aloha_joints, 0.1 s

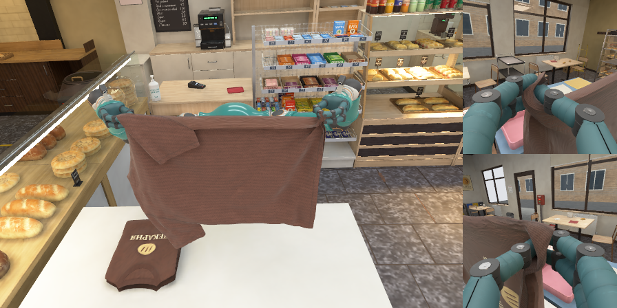R joints 95 64 -18 61 100 -60 71, 623 -291 1521, 77 64 0, 64 -77 0, 0, tips 0 -7 146, 12 5 147, -12 2 146. L joints 98 73 -36 68 -74 49 -102, 624 291 1517, 83 -56 0, -56 -83 0, 0, tips 0 2 145, 12 -10 150, -12 -13 143. Torso joints 486. Base. Camera 1429 87 1910, -84 -7 -54, -4 100 -5
[1.715, 1.276, -0.621, 1.188, -1.300, 0.849, -1.776, 0.00, 0.000, 0.002, 0.145, 0.012, -0.010, 0.150, -0.012, -0.013, 0.143, 1.651, 1.121, -0.306, 1.061, 1.745, -1.056, 1.232, 0.00, 0.000, -0.007, 0.146, 0.012, 0.005, 0.147, -0.012, 0.002, 0.146, 0.486, 0.000, 0.000, 0.000]

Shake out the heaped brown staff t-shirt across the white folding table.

[1.716, 1.276, -0.620, 1.185, -1.298, 0.853, -1.780, 0.00, 0.000, -0.024, 0.128, 0.012, 0.021, 0.133, -0.012, -0.005, 0.140, 1.649, 1.123, -0.305, 1.063, 1.745, -1.054, 1.233, 0.00, 0.000, 0.022, 0.128, 0.012, -0.019, 0.134, -0.012, -0.019, 0.134, 0.486, 0.000, 0.000, 0.000]
